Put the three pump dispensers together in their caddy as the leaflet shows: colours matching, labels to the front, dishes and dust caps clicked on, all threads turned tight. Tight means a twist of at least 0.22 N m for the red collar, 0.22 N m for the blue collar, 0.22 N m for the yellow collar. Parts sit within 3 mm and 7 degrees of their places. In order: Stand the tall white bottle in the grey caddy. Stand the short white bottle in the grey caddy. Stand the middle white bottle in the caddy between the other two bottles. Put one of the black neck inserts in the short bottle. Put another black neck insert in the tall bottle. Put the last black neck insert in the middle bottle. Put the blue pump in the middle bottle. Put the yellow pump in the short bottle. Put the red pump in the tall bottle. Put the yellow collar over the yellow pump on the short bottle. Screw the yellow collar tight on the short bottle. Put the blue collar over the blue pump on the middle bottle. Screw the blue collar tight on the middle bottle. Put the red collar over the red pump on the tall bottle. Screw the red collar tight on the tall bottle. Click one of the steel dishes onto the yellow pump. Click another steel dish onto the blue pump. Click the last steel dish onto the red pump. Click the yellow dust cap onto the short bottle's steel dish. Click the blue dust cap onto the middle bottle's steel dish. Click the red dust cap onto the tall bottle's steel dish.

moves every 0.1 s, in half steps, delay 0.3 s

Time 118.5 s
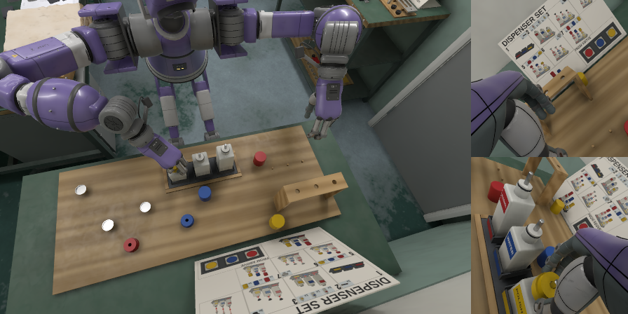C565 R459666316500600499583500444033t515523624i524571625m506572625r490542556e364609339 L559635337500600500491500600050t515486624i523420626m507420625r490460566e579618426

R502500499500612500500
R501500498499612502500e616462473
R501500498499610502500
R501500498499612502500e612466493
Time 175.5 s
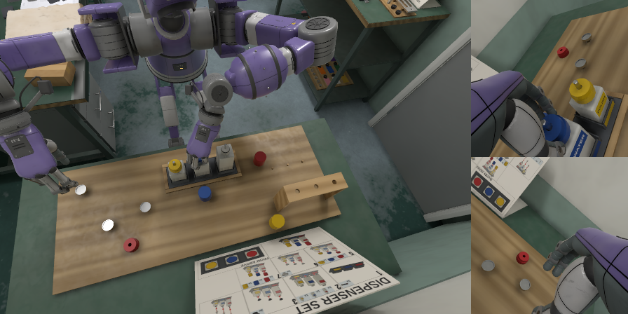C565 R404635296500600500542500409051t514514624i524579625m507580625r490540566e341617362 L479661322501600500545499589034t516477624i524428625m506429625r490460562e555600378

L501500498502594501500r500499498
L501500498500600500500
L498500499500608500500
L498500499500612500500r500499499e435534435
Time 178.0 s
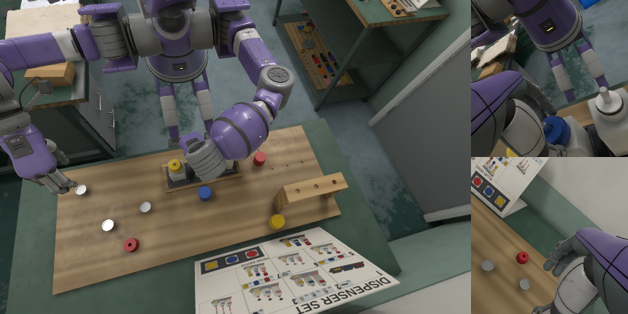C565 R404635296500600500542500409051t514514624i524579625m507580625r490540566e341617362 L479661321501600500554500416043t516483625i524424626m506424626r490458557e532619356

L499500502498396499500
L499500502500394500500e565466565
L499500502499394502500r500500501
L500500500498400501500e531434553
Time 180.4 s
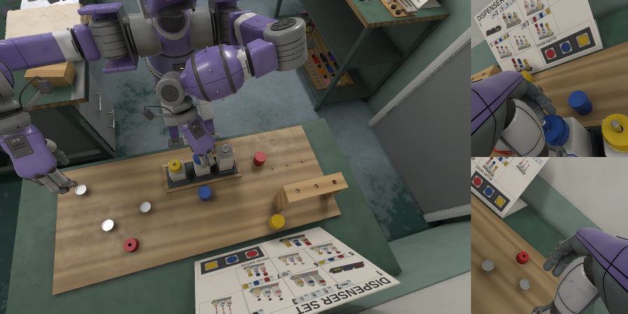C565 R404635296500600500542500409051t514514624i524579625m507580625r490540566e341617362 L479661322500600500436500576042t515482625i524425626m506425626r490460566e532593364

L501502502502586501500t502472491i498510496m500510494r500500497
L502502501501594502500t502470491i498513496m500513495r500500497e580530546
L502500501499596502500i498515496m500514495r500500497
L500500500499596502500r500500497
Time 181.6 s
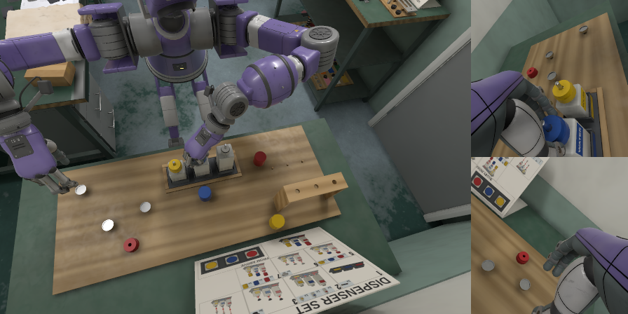C565 R404635296500600500542500409051t514514624i524579625m507580625r490540566e341617362 L479661322501600501572499569034t515478624i524429625m506429625r490460558e559608379

L498500499500568500500
L500500500500570500500t496471491r500499500e467522463
L500500500500566500500
L500500500500552500500t491472491m500511496
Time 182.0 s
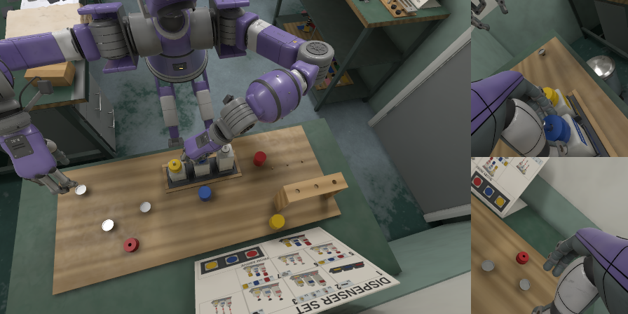C565 R404635296500600500542500409051t514514624i524579625m507580625r490540566e341616362 L479661321501600500597499522034t519478624i523429625m506430625r490458556e557616374

L500500500500536500500
L500500500500492500500t488472491
hold
Lt487472490
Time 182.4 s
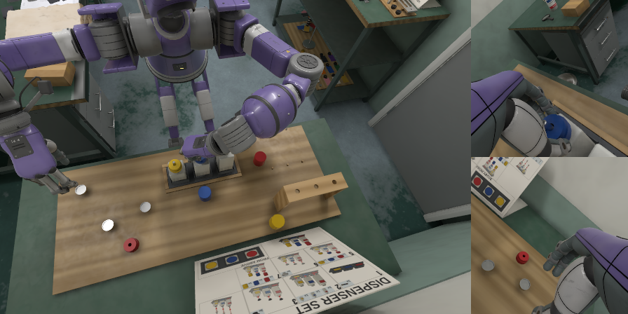C565 R404635296500600500542500409051t514514624i524579625m507580625r490540566e341617362 L479661321500600500598500483033t524477624i523429625m506431625r490457556e551620367

hold
hold
R511516484500496500500t501497500i499503500m500503500 L500500500500502500500t492480495i500511498m500509498
R523532469500490500500t501493500i499508500m500507500 L500498500500500500500t497494499i500503499m500503499
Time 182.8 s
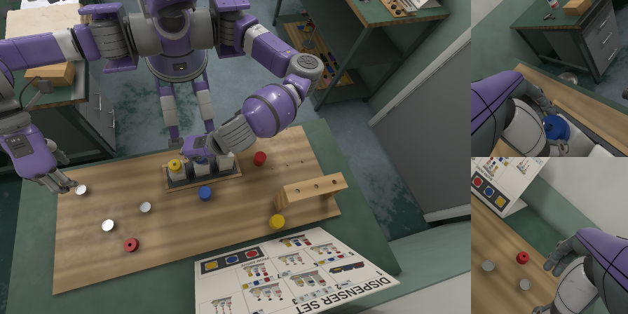C565 R404635296500600500542500409051t514514624i524579625m507580625r490540566e341617362 L479661321500600500599500484033t520477624i523429625m506430625r490457556e551620368

R535550452500484500500i500507500 Lt500501500i500499500m500499500
R540562443500480500500 L500500500t500501500i499499500
R545572438500478500500t500498500 Lt499501500i500498500m500498500
R545576438498478499500 L500500500500500500500t499502500i500498500m500498500
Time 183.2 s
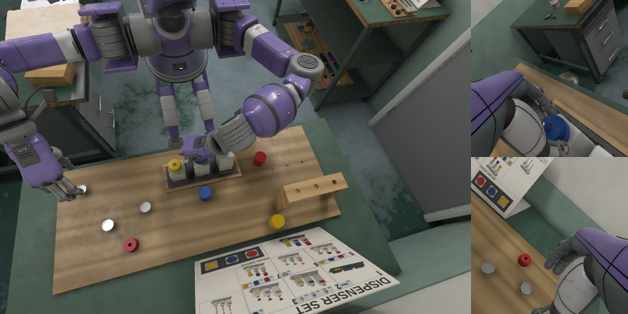C565 R407639292500600500546500411060t515509624i523585625m507584625r490540566e343617360 L479661321501600500599500485035t520478624i523428625m505429625r490457556e551620368

R543576439498476499500 Lt498506500i500494500m500494500r500501502
R543580439498474499500e544516455 L500496500t497506500m501494500r500501505
R543582439498474499500e547516451 L500472500500498500500t496504500i500496500r500502506
R542580441498474499500 L504444501500492500500i501499500r500502506e502470507
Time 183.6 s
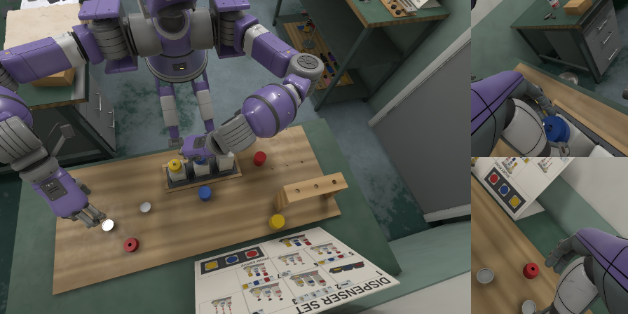C565 R416653279500600500559501419065t515507624i524587625m507586625r490540566e349619351 L479661321501600500599499485040t520481624i523426625m505426625r490457556e551620368

R539576445498474499500 L524420505500482500500t498500500r500501505e516454523
R538570449498474499500 L545408509500470500500e533454543
R531558459498480499500 L571414514500456500500t499500500e549458562
R523544471498486499500 L589428517502448501500e558466579
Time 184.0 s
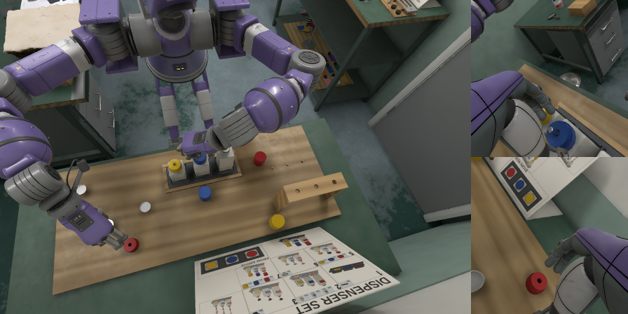C565 R423668269499600501572501430066t515506624i524587625m507586625r490540566e359622341 L480655321501600500599499487050t516486625i523421625m506421625r490459563e552617368

R511520484498492499500 L603446519499444502500
L608464521500444500500
L612476522500440500500
L606488521500440500500e542500591
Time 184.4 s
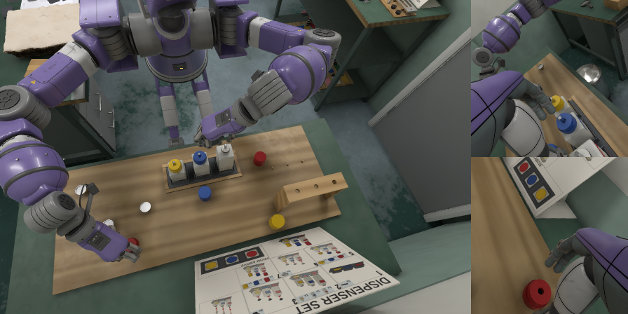C565 R430681260500600500582500442066t515506624i524587625m507586625r490540566e369628334 L495637324500600500598500520050t515486624i524421625m506421625r490460566e560608380

L601494519500436500500
L593498517500436500500
L593500517500434500500
L595502517501434498500
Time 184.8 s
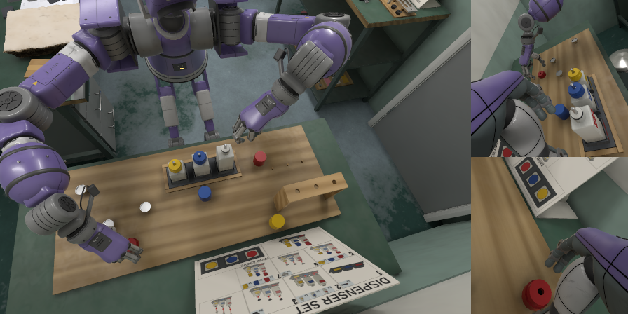C565 R430681259500600500582500443066t515506624i524587625m507586625r490540566e370629333 L515633328500600500584500554050t515486624i524421625m506421625r490460566e571608399

L591504518501436498500
L591506518500436500500
L589508517500436500500
L585506516501440498500
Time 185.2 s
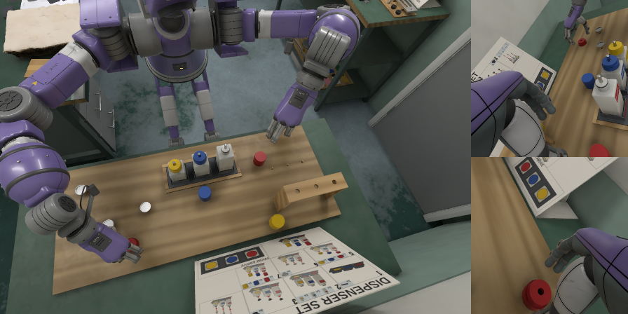C565 R430681259500600500582500443066t515506624i524587625m507586625r490540566e370629333 L537633332500600500546500589050t515486624i524421625m506421625r490460566e576611415

L567506513501452498500
L548504508501466498500
L524502503500482500500
hold
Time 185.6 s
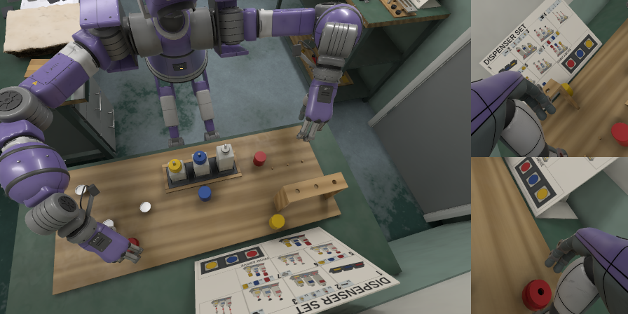C565 R430681259500600500582500443066t515506624i524587625m507586625r490540566e370629333 L554634336500600500504500600050t515486624i524421625m506421625r490460566e578615424

L502500501
hold
R500502500t500504500i500497500m499497500
R500512500t500506500i500495500m499495500
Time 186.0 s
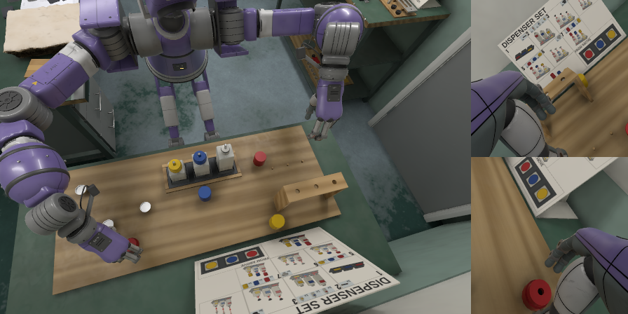C565 R430681259500600500582500443066t515506624i524587625m507586625r490540566e370629333 L559635336499600499492501600050t515486624i524421625m506421625r490460566e578616427

R498522501t500506500i500495500m500495500
R498528501t500505500i500495500m500495500
R498526501t500504500i500495500m500495500
R500520500t500504500i500495500m500495500
R500514500t500504500i500495500m500495500
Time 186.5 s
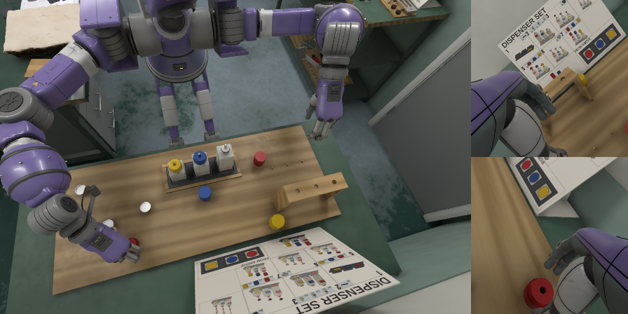C565 R430683259500600500582500443056t515511624i524583625m506582625r490540566e370630333 L559635336500600499492500600050t515486624i524421625m506421625r490460566e578616427

Rt500504500i500495500m500495500
Rt500504500i500495500m500495500
Rt500504500i500495500m500495500
Rt500504500i500495500m500495500
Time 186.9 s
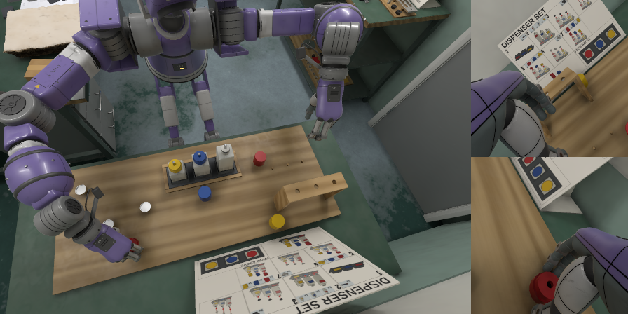C565 R430687260500600500582500443045t515516624i524576625m506576625r490540566e370632334 L559635336500600500493500600050t515486624i524421625m506421625r490460566e578616427

Rt500499500i500495500m500501500
R502496501t500506499i499497499m500498499
R510482509500496500500t501514497i499495498m500494498r500500497
R522462523501490498500t501515497
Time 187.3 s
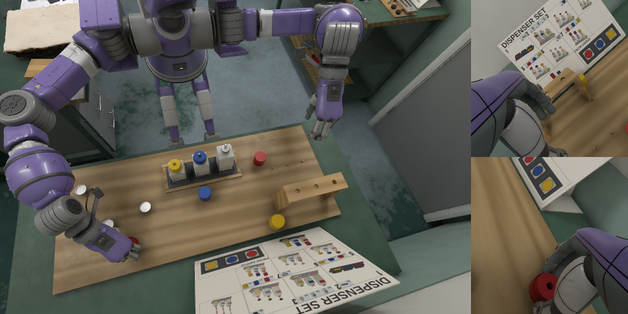C565 R430688260500600500582500443037t515519624i524571626m506571625r490540566e370632334 L559635336500600499493500600050t515486624i524421625m506421625r490460566e578616427

R542448541501480498500t501511498m500495499r500500497
R559442557500474500500t501512498i499494499m500494498r500500497
R567442563500470500500e505472497
R568440566500468500500t501514498r500500497
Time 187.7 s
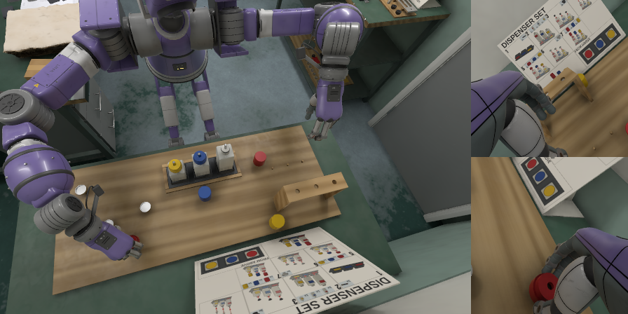C565 R432684262500600500584500445035t515520624i524570625m506571625r490540563e369630334 L559635336500600500493500600050t515486624i524421625m506421625r490460566e578616427

R568442568502468501500t501516497i499493499m500493498r500501497
R568442566502468501500t501517497i499492499m500492498
R570444566502468501500t501517496i499491498r500501498
R570446568501470498500m500491497r500501498e531476486
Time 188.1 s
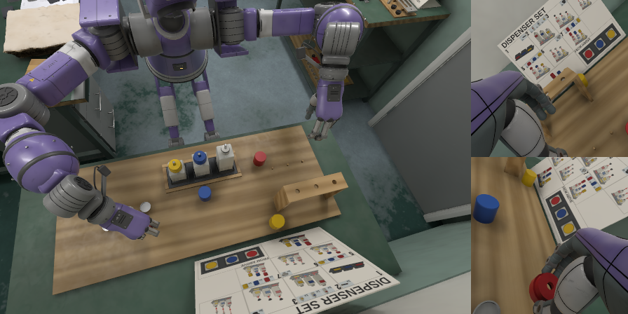C565 R445672274500600499593500464035t515520624i524570625m506571625r490541560e370625333 L559635336500600500493500600050t515486624i524421625m506421625r490460566e578616427

R571448571501470498500e536470485
R570450568500470500500r500501499
R573452571502468501500
R574454574502468501500
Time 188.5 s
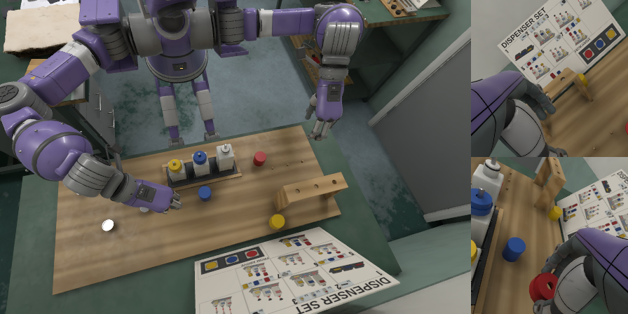C565 R459660288500600500599500485035t515521624i524570625m506571625r490542557e375621331 L559635336500600500493500600050t515486624i524421625m506421625r490460566e578616427

R574458574500468500500
R576460574501468498500e560478488
R577462572501470498500e567472490
R577462572500470500500
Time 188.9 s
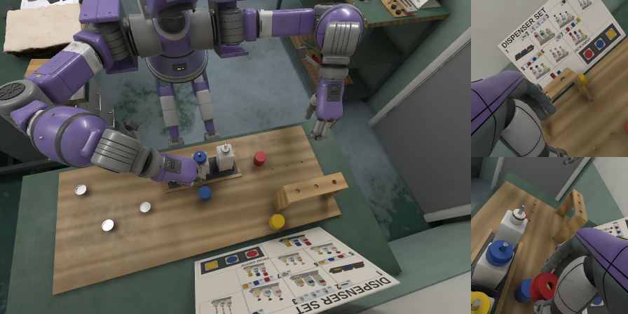C565 R473651302499600500600501507035t515521624i524570625m506570625r490543556e384616328 L559635336500600500492500600050t515486624i524421625m506421625r490460566e578616426

R573470571502470501500 L500502500
R566476565501472498500
R543504544501482498500
R516528517500492500500
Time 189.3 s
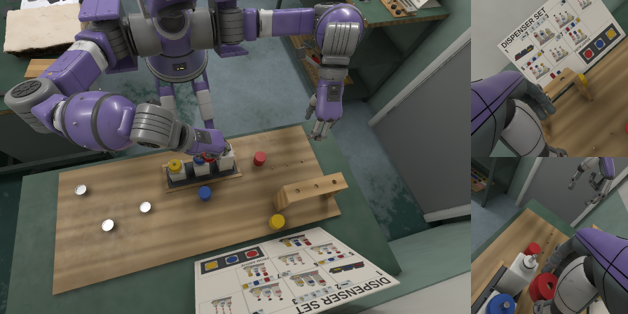C565 R489643317500600500596500529035t515521624i524570625m506570625r490543556e398611326 L559635336500600500493500600050t515486624i524421625m506421625r490460566e578616426

R500528500
hold
R500502500
hold
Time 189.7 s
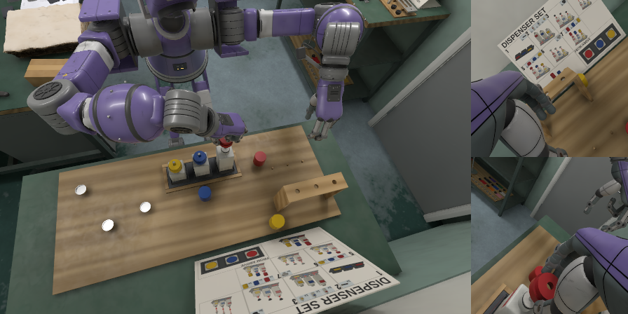C565 R499642327500600500591500542035t515521624i524570625m506570625r490543556e408612325 L559635336500600499493500600050t515486624i524421625m506421625r490460566e578616426

hold
R501504498
R502510499e500500500
R502512499
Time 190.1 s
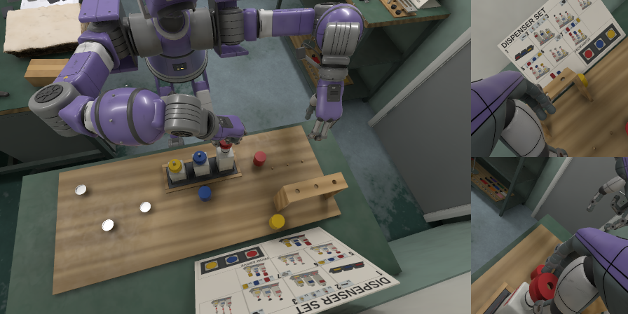C565 R499644327500600500591500542035t515521624i524570625m506570625r490543556e407613325 L559635336500600499493500600050t515486624i524421625m506421625r490460566e578616426

R500512500
R500512500
R500512500
R500512500
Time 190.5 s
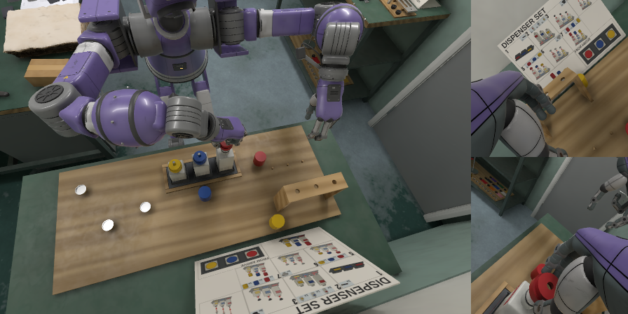C565 R499645326500600500591500542035t515521624i524570625m506570625r490543556e407613325 L559635336500600499493501600050t515486624i524421625m506421625r490460566e578616427

R500512500
R500512500
R500512500
R500512500
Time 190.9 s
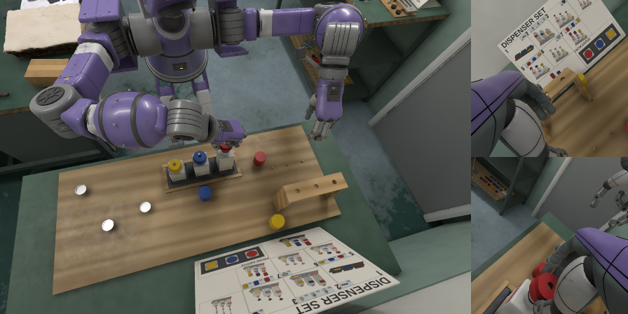C565 R499648326500600500591500542035t515521624i524570625m506570625r490543556e407614325 L559635336500600500493500600050t515486624i524421625m506421625r490460566e578616427

R500512500
R500512500
R500512500
R500512500
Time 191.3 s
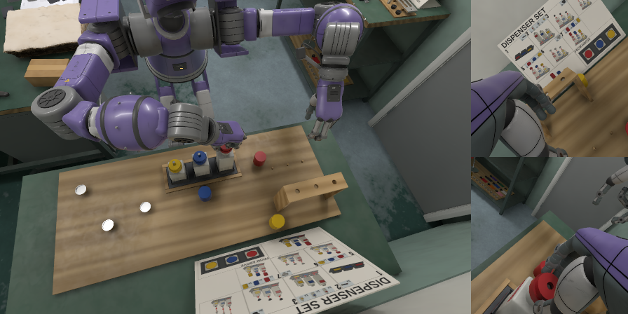C565 R499650326500600500591500542035t515521624i524570625m506570625r490543556e407616325 L559635336500600499493500600050t515486624i524421625m506421625r490460566e578616427

R500512500
R500508500
R500504500
hold
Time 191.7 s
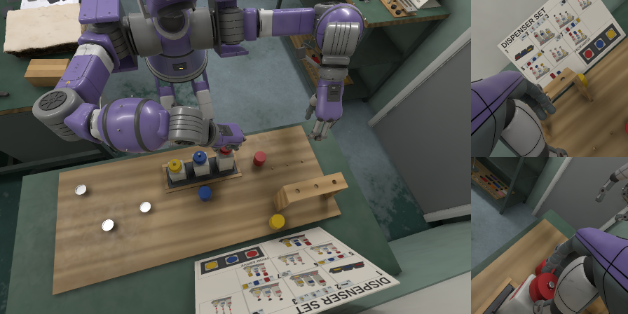C565 R499653326500600500591500542035t515521624i524570625m506570625r490543556e407617324 L559635336500600499493500600050t515486624i524421625m506421625r490460566e578616427

hold
R500502500500522500500t502521495i499490498m499491497e485484500
R501502498500548500500t502527493i498488497m499488496
R501502498500572500500t503527492i498487497e465442513
R501502498500586500500t503529491i498485496m500486495
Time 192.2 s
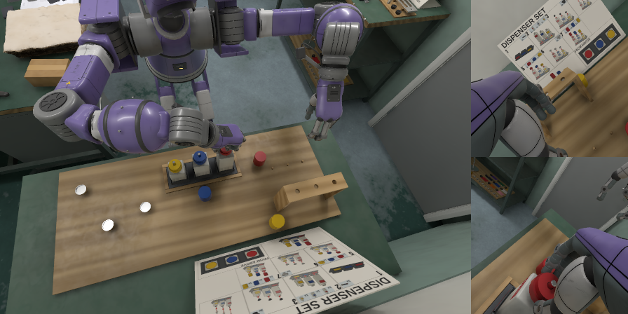C565 R499654326500600500591500542035t515521624i524570625m506570625r490543556e407618324 L559635336500600499493500600050t515486624i524421625m506421625r490460566e578616427

R499502498500592500500
R498504499502594501500
R498504499502598501500e530460513
R500504500500604500500e550474508
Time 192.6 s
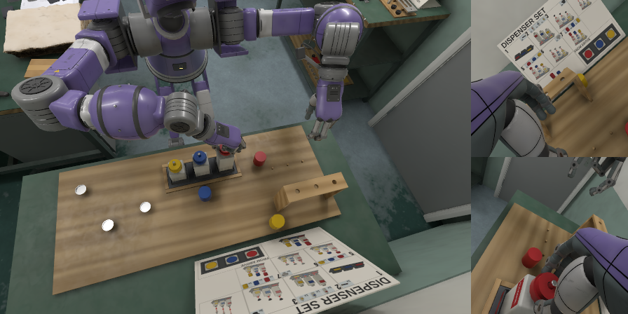C565 R499654326500600500600500497033t515522624i524570625m505570625r490543556e401607327 L559635336500600500493500600050t515486624i524421625m506421625r490460566e578616427

R501504498500612500500
R499504498499616502500
R499504498499614502500e600466527
R498504499499614502500
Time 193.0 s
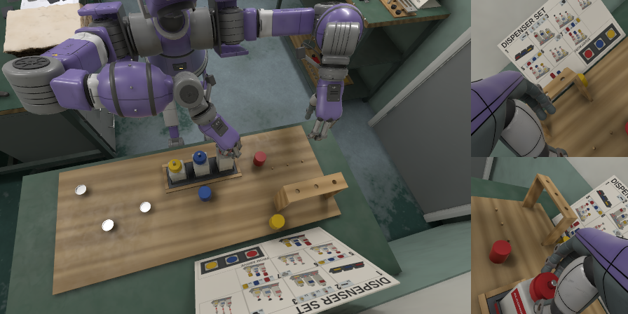C565 R499654326500600501582501442033t515522624i524570625m506570625r490543556e405598330 L559635336500600500493500600050t515486624i524421625m506421625r490460566e578616426

R498504499501614502500e603490532
R498504499501616502500e598520522
R498504501501616502500e588544513
R497504503501614502500
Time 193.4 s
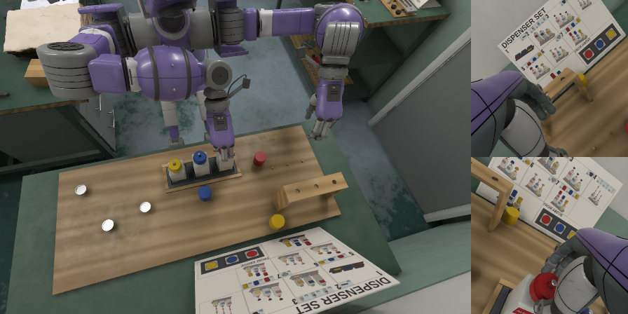C565 R499654326501600500506500400033t515522624i524570625m506570625r490543556e424591334 L559635336500600499493501600050t515486624i524421625m506421625r490460566e578616426

R499504504501602502500e567530521
R501504502501560502500
R499504502
hold
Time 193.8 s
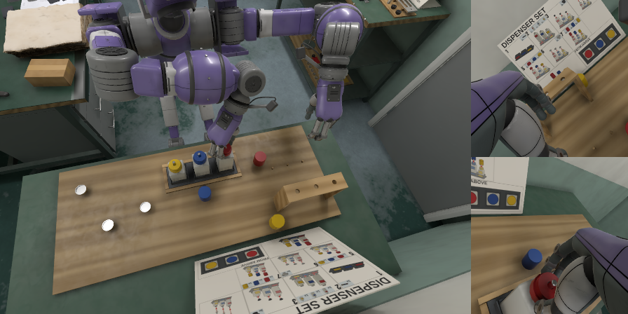C565 R498654325502600500431501428033t515522624i524569625m506570625r490543556e441597338 L559635336500600500492500600050t515486624i524421625m506421625r490460566e578616426

hold
hold
R500500500500500500500t505528492m500486496
hold
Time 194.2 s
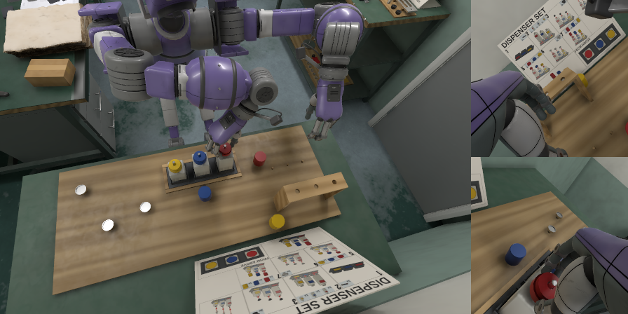C565 R498654326501600499414500448033t514522624i524569625m506570625r490543556e446599340 L559635336500600499493501600050t515486624i524421625m506421625r490460566e578616426

hold
hold
R500500500500500500500
hold
hold
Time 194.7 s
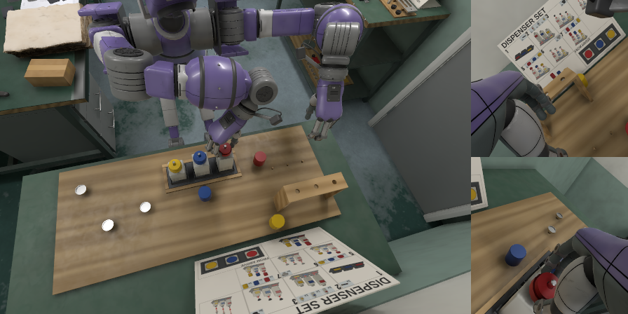C565 R498654325501600499414500448033t516521624i524569625m506570625r490543556e446599340 L559635336500600499493500600050t515486624i524421625m506421625r490460566e578616426

hold
R500502500502498501500t503525493i498487496m500488496
R499506502504496501500t501511498i499495499m500495499
R500506500502496501500t500499500i500501500m500501500
R500504500500494500500t500499500
R501504498500484500500t500499500i500502500m500502500
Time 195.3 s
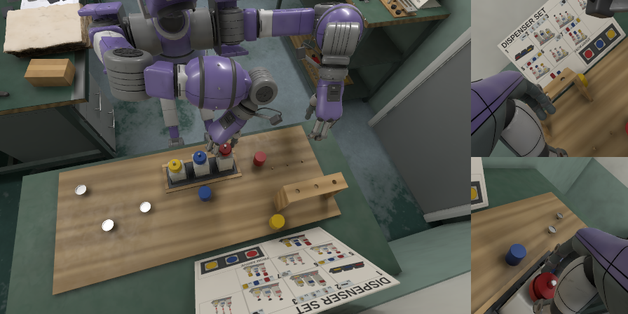C565 R498654326501600500415501447034t516521624i524570625m506570625r490543556e446599340 L559635336500600499493500600050t515486624i524421625m506421625r490460566e578616426

R501502498499468502500t500499500i500503500m500502500
R500500500500434500500t500497500i500505500m500505500
R502500501500406500500t500496500i500505500m500505500r500498505
R500500500500392500500t499498500r500499505
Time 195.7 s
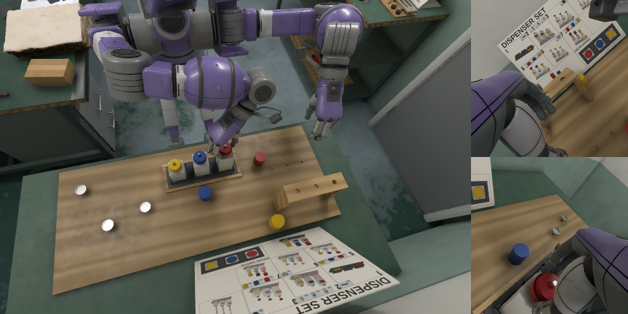C565 R498654325501600500420501441039t516518624i524571625m506572625r490543556e445599339 L559635336500600500493500600050t515486624i524421625m506421625r490460566e578616426

R501498498500388500500t499500500i499502500r500499505
R501498498501388498500r500499505
R500500500501388498500t500501500r500499505
R502500501501388498500t500501500
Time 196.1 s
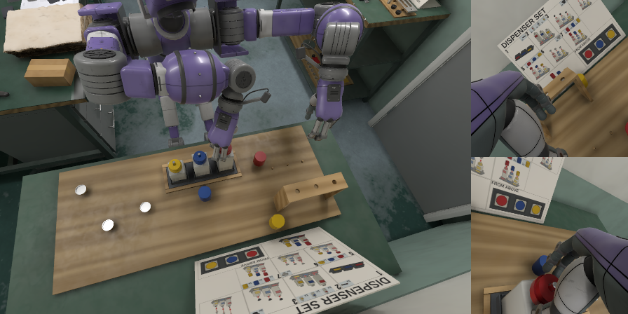C565 R498655325500600500463500407047t516515624i524577625m506577625r490541560e434596335 L559635336500600499493501600050t515486624i524421625m506421625r490460566e578616426

R502500501501388498500
R500500500501386498500e415544484
R500500500501390498500
R501498498501392498500
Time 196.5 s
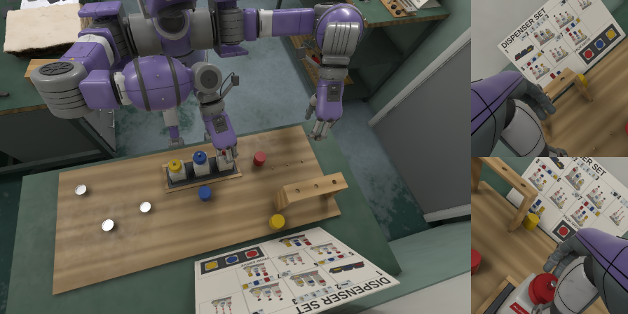C565 R499654325500600500551500414047t515516624i523577625m506577625r490540566e415600329 L559635336500600499493501600050t515486624i524421625m506421625r490460566e578616426

R501500498502396499500
R501500498502398499500
R502500501502398499500
R502500501501394498500
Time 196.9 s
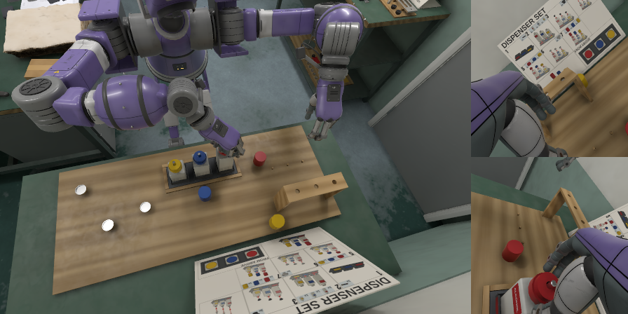C565 R498654326500600499596500473046t515516624i523577625m506577625r490540566e401610326 L559635336500600499493501600050t515486624i524421625m506421625r490460566e578616426

R500500500500388500500e576532497
R500500500500388500500
R499500502500388500500e603496511
R499502502500414500500
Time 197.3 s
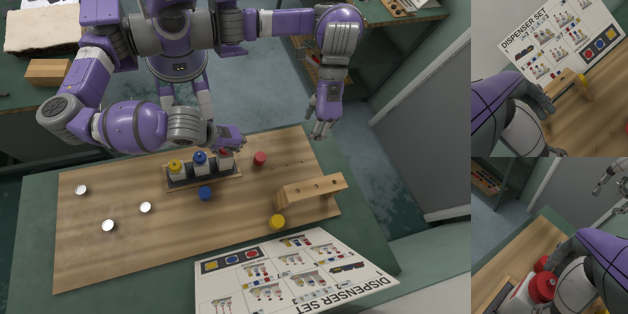C565 R498654326500600500589500546046t515516624i523577625m506577625r490540566e406621324 L559635336500600499492500600050t515486624i524421625m506421625r490460566e578616426

R500498500499458502500
hold
hold
Rt500501500
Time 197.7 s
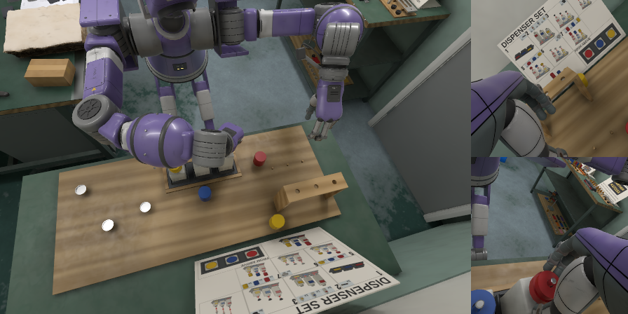C565 R498654326501600500545499589046t515516624i523577625m506577625r490540566e424622325 L559635336500600500492500600050t515486624i524421625m506421625r490460566e578616426

R502502501500508500500t500506500i500494500m501494500
R502502501500518500500t500512500i500488500m501488500
R498500499500536500500t500512500i500488500m500488500
R498500499500554500500t500504499i500499499m500499499e440496491
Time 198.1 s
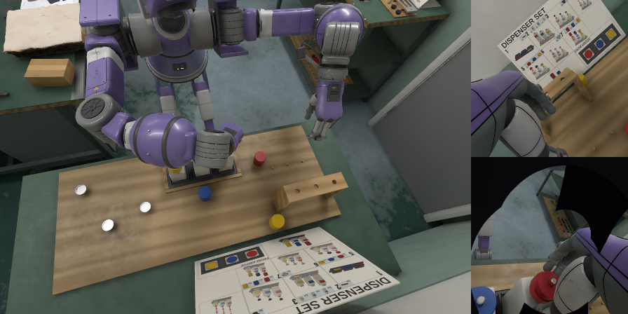C565 R498654326500600500540500592046t515517624i523577625m506577625r490540566e426622326 L559635336500600499493500600050t515486624i524421625m506421625r490460566e578616426

R498502499500580500500t502516496i499496498m499495497r500500498
R498502499500602500500t504527492i498490497m499490495r500500497
R498500499500610500500t504528491i498486497m499487495r500500497e414462502
R498500501500610500500t504528491i498484496m500485495r500500497
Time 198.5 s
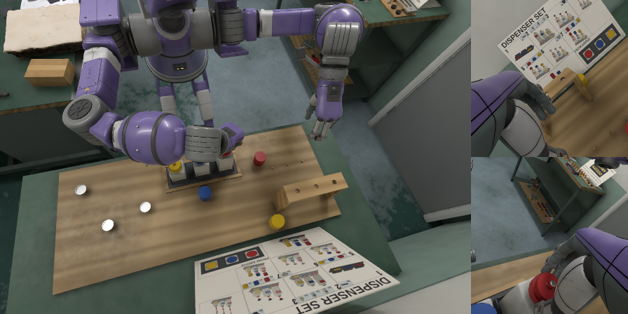C565 R498654326500600500565500576036t514520625i524571626m507571626r490540566e419622325 L559635336500600499493500600050t515486624i524421625m506421625r490460566e578616427

R499500502501604498500r500500497
R499500502501598498500r500500497
R500500500500596500500r500500497
R500500500500600500500e526458510
